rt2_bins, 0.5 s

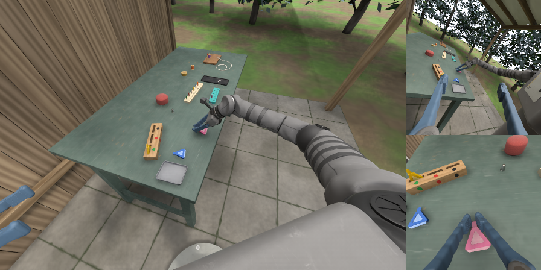R 672 -172 31, 35 57 -74, 86 -51 1, 10. L 307 303 287, 48 -87 -7, -81 -47 36, 124. Camera 95 -24 625, 64 -21 -74, -31 -95 0

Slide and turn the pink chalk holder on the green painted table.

0 110 129 128 128 128 203 255 128 128 128 128 128 128 0
